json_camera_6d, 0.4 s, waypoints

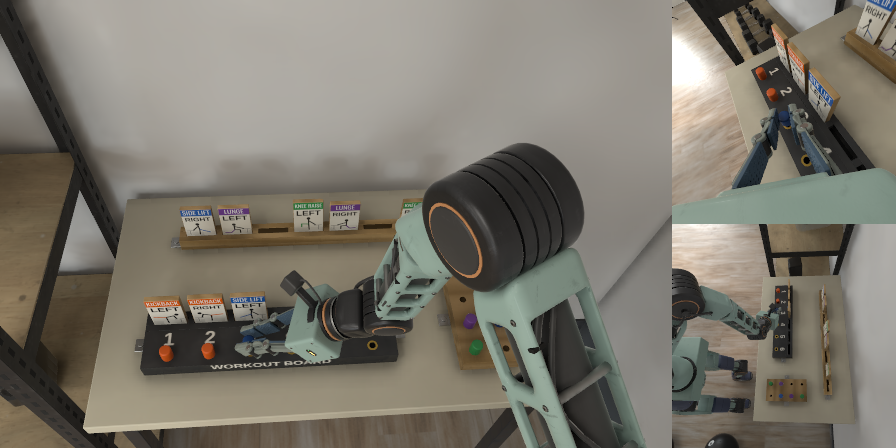R -139 190 927, -74 28 61, 19 -78 60, 18. Base. Camera 1757, 3 -60 -80
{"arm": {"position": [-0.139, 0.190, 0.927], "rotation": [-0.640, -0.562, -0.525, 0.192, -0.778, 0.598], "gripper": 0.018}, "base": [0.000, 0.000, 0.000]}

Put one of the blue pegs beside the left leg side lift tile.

{"arm": {"position": [-0.140, 0.201, 0.941], "rotation": [-0.641, -0.561, -0.524, 0.193, -0.778, 0.598], "gripper": 0.000}, "base": [0.000, 0.000, 0.000]}
